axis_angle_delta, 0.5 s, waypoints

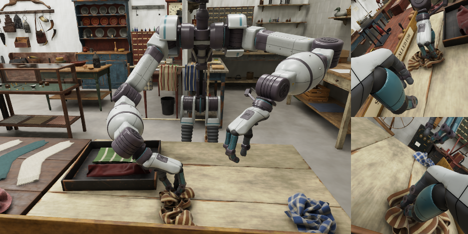R 797 -82 839, 0 17 -98, 3 98 17, 0, tips 21 49 154, 36 60 154, 6 61 154. L 762 142 985, 1 0 -100, -65 76 0, 30, tips 21 -33 153, 30 -83 154, 6 -83 155. Base. Camera 1499 11 1402, -93 -11 -36, -11 99 -2

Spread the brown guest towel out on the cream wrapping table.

right position: -0.2 0.2 1.2; rotation: -0.94 0.34 -0.01 0.5; gripper: 0.0; thumb: 0.3 2.6 -1.0; index: -0.7 -1.5 -0.7; middle: 0.1 -0.8 -0.4
left position: 0.0 0.0 0.0; gripper: 3.0; thumb: 0.0 0.0 0.0; index: 0.0 0.0 0.0; middle: 0.0 0.0 0.0
base: 0.0 0.0 0.0
